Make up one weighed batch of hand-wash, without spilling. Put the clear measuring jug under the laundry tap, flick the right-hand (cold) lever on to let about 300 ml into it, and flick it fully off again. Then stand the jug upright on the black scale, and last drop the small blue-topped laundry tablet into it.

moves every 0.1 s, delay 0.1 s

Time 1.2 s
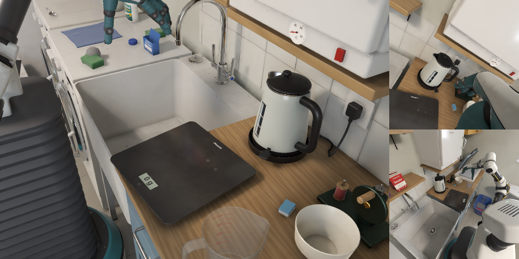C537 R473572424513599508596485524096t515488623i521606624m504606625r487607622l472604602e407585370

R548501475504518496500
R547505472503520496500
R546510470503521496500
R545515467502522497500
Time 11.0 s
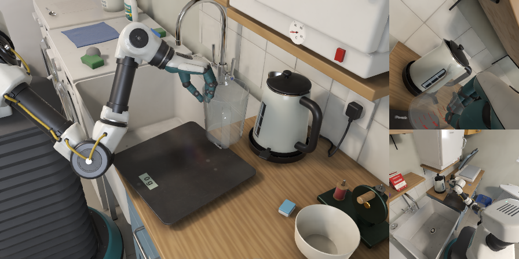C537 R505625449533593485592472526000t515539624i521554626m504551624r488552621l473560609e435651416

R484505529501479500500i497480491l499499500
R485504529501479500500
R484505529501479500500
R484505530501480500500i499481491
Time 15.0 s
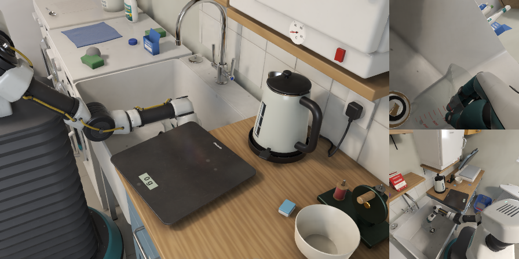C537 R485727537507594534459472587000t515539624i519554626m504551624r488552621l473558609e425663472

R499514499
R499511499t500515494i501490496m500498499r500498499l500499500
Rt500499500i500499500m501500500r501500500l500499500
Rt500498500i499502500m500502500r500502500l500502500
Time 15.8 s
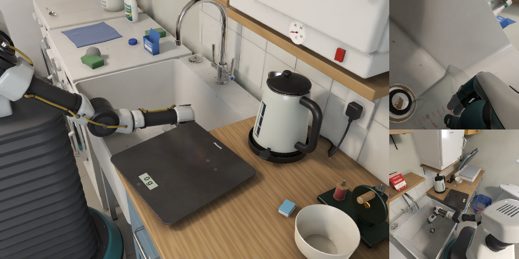C537 R486733537509593535460471587009t515534624i519559626m504557624r488557621l473562609e428659473

Rt500495500i501505499l500506500
Ri501501500m500503500
Ri501500500l500501500
hold
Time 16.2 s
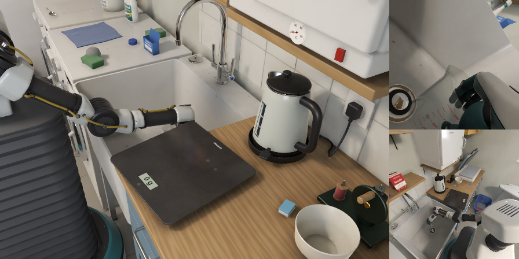C537 R486733537509593535460471587031t515523624i520570626m504570625r488570621l472572609e428659473

hold
R499485500
R499472500t500498500i500502500m500502500r500503500l500503500
R498463501499501501500
R499460502498503502500m500502500l500502500
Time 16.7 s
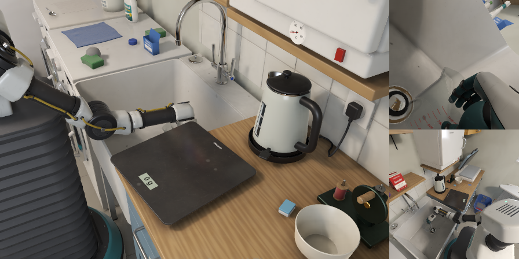C537 R486729536509593535460471587032t515523624i521570626m504570625r488571621l473573609e425663472

R501454504497506505500
R504448505495510508500
R506443505494513510500
R508441506495514510500
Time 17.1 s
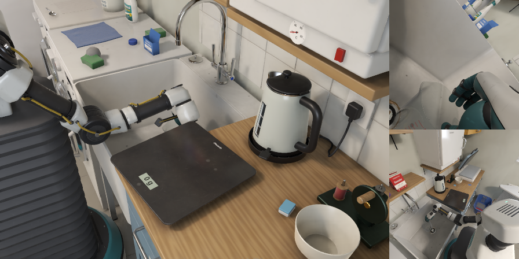C537 R486711537506595530469473591035t515522624i521572626m504572625r488573622l473575609e421665472

R511444506499516509500
R514450507502517508500
R516459506506518507500
R518464506509518505500
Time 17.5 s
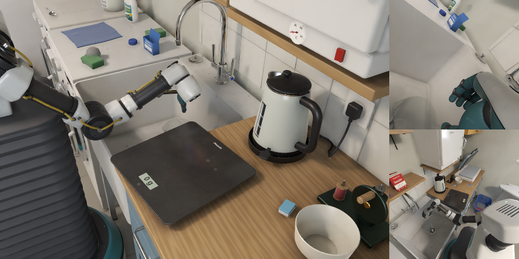C537 R491690539499596527493473596035t515522624i521572626m504572625r488573622l473575609e423663474

R518470506510517503500
R518470506510517503500
R518470506510518503500
R517471506510518503500
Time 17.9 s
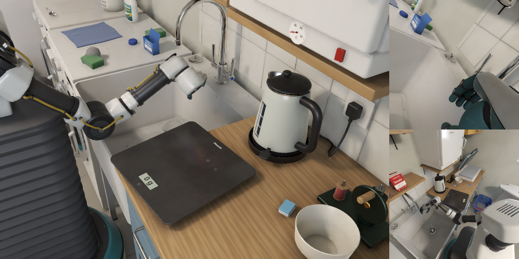C537 R498677542502592539517461590035t515522624i521572626m504572625r488573622l473575609e425662473

R517471506510517502500
R517471506510517502500
R520471507510518503500
R523472508509518504500
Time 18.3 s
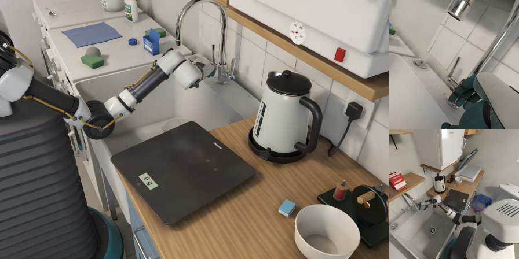C537 R507665545510585551542450575035t515522624i521572626m504572625r488573622l473575609e424662475

R528473510508518504500
R531474511507518505500
R535475513505518506500
R537477513504518506500
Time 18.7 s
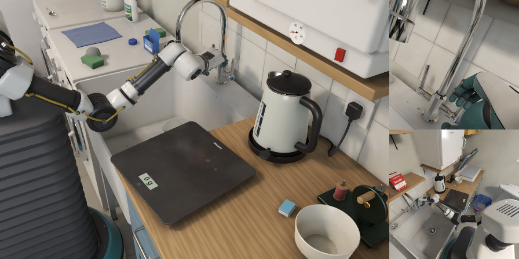C537 R518656548517581557560446559035t515522624i521572626m504572625r488573622l473575609e427658479

R534480512503515506500
R527485509502512505500
R515491505501507502500
R504496502
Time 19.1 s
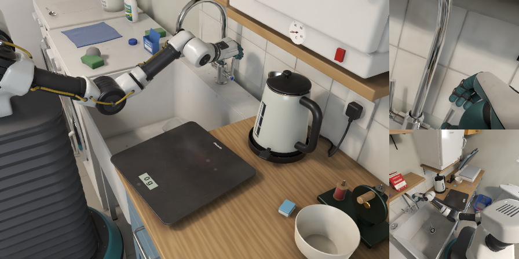C537 R532648553521579557575450543035t515522624i521572626m504572625r488573622l473575609e433646486

hold
hold
hold
hold
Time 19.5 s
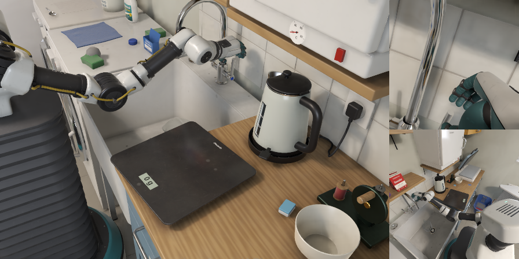C537 R533648553522579557576449541035t515522624i521572626m504572625r488573622l473575609e433645487

hold
R499499500
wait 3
R503503504499501503500
R506509507499501505500
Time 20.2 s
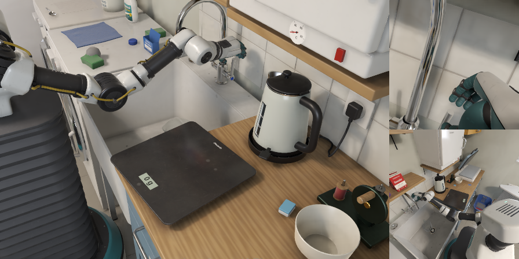C537 R533648553522579557576449541035t515522624i521572626m504572625r488573622l473575609e434645487

R506513508499501505500
R504514505499500503500
R501513502499500501500
R497511499
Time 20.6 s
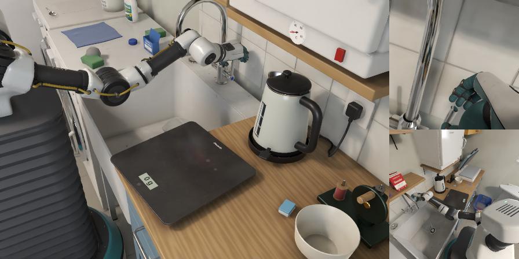C537 R536653556518581555580455541035t515522624i521572626m504572625r488573622l473575609e436641488

R488507495
R479502491
R474501488
R472503486
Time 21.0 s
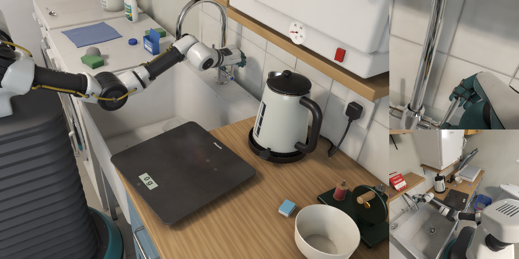C537 R533657554518581555580455540037t515522624i521575626m504573625r488573622l473575609e433646487

R473506486i500495499
R476508488i500494499m501496499
R484505493i500493499m501494499
Ri499493499m501493498
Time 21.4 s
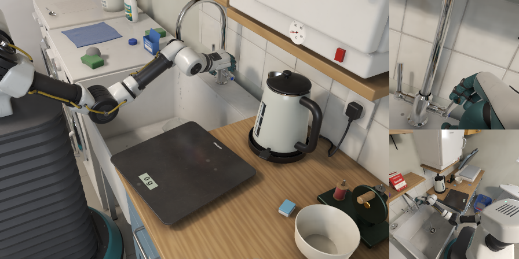C537 R523659549518581555580455540040t515522624i522576626m503577626r488573622l473575609e425656484

Ri499493499m501492498
R497497500i499493498m501491497
R493488498i499493498m501490497
R489480496
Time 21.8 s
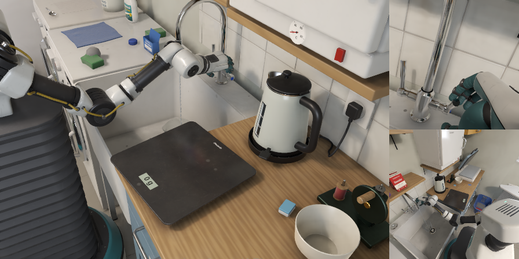C537 R522660548518581555580455540038t515521624i522573626m503576626r488573622l473575609e424657484

R490483496m501491498
Ri500501501
Ri500504501m500499500
R500498501i500504501m500505501
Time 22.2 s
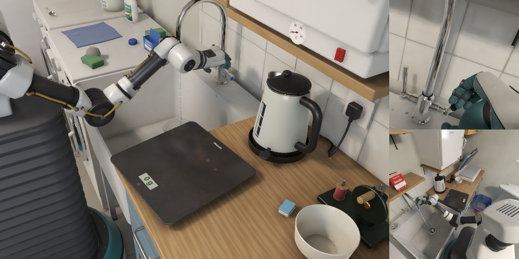C537 R519655547518582555580455541031t515521624i521568624m505567623r488573622l473575609e423658484

Rm500506502
hold
hold
R499497501
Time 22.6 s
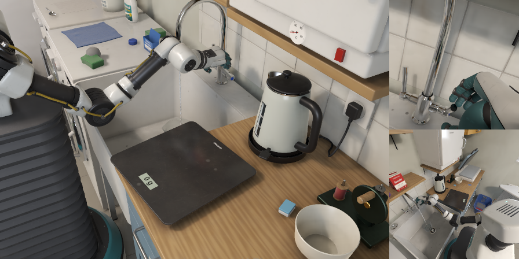C537 R519655547518582555580455541035t515522624i521572625m504572625r488573622l473575609e423658484

R499497501
hold
hold
hold
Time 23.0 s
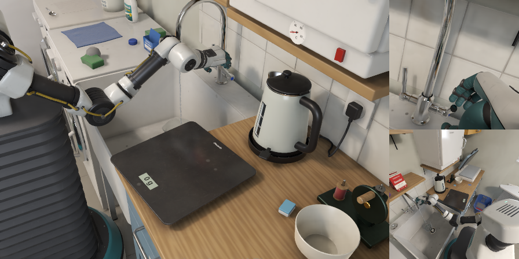C537 R520654547518582555580455541035t515522624i521572625m504572625r488573622l473575609e423657484

hold
hold
hold
hold
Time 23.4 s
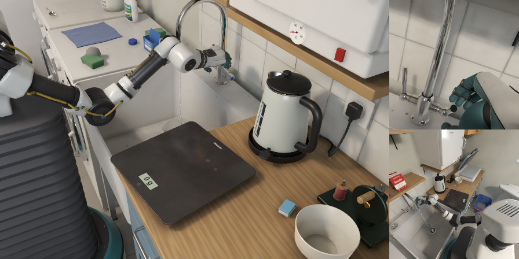C537 R519654547518582555580455541035t515522624i521572625m504572625r488573622l473575609e423657484

hold
hold
hold
hold
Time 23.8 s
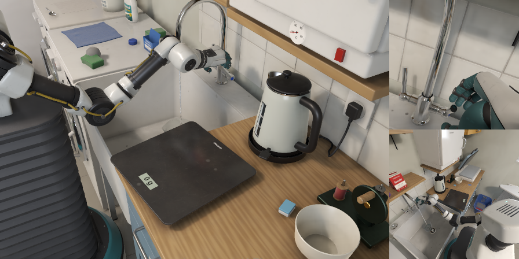C537 R519654547518582555580455541035t515522624i521572625m504572625r488573622l473575609e423657484

hold
hold
hold
hold
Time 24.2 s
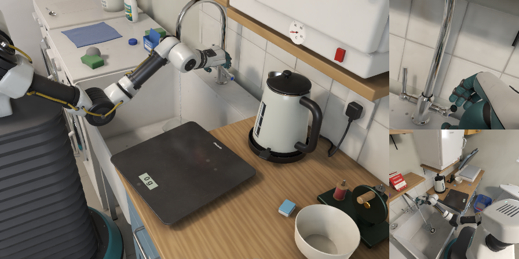C537 R519654547518582555580455541035t515522624i521572625m504572625r488573622l473575609e423657484

hold
hold
hold
hold
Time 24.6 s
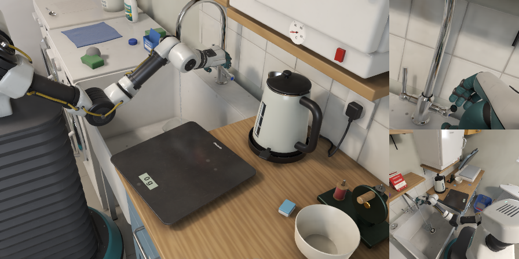C537 R519654547518582555580455541035t515522624i521572625m504572625r488573622l473575609e423657484

hold
hold
hold
hold
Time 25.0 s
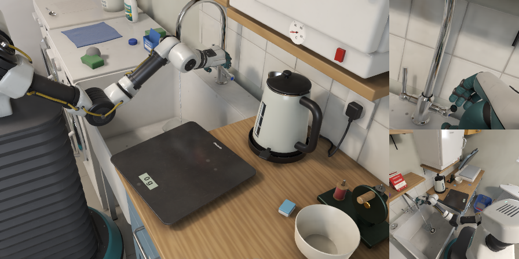C537 R519654547518582555580455541035t515522624i521572625m504572625r488573622l473575609e423657484

hold
hold
hold
hold
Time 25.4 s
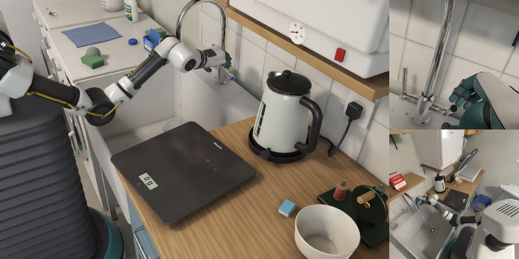C537 R519654547518582555580455541035t515522624i521572625m504572625r488573622l473575609e423657484

hold
hold
hold
hold
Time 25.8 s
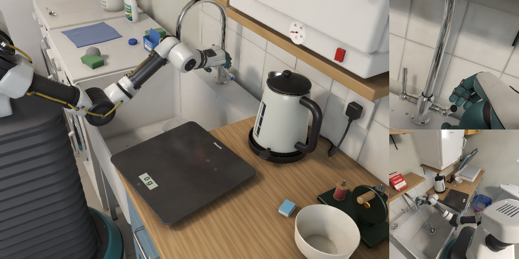C537 R519654547518582555580455541035t515522624i521572625m504572625r488573622l473575609e423657484

hold
hold
hold
hold
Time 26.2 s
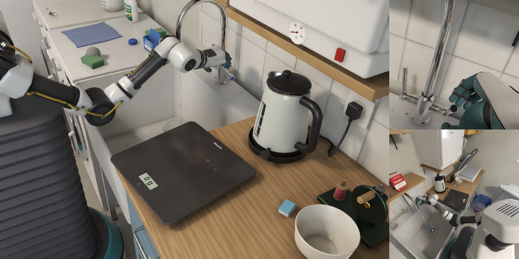C537 R519654547518582555580455541035t515522624i521572625m504572625r488573622l473575609e423657484

hold
hold
hold
hold
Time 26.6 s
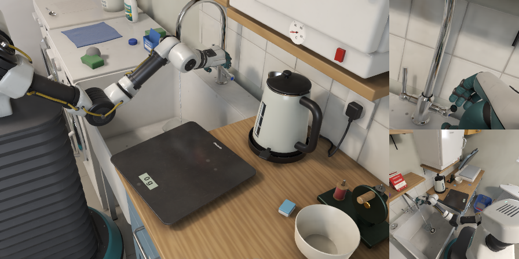C537 R519654547518582555580455541035t515522624i521572625m504572625r488573622l473575609e423657484

hold
hold
hold
hold
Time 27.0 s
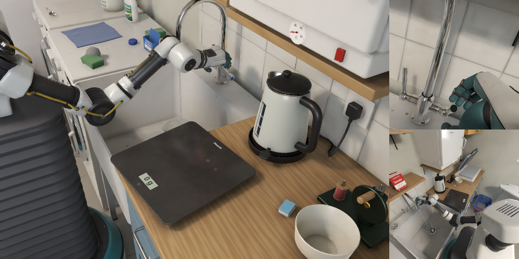C537 R519654547518582555580455541035t515522624i521572625m504572625r488573622l473575609e423657484

hold
hold
hold
hold
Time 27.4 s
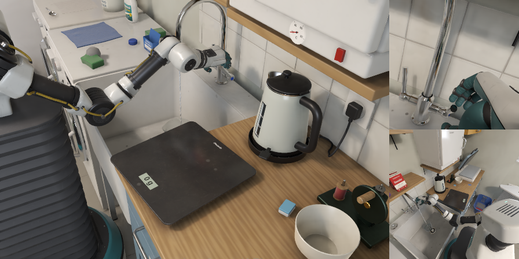C537 R519654547518582555580455541035t515522624i521572625m504572625r488573622l473575609e423657484

hold
hold
hold
hold
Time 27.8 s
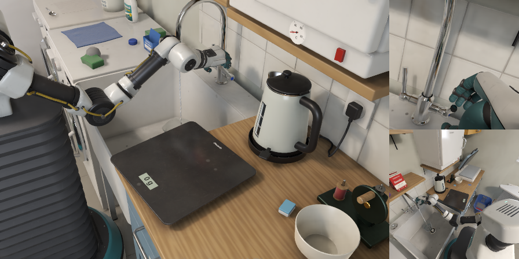C537 R519654547518582555580455541035t515522624i521572625m504572625r488573622l473575609e423657484

hold
hold
hold
hold
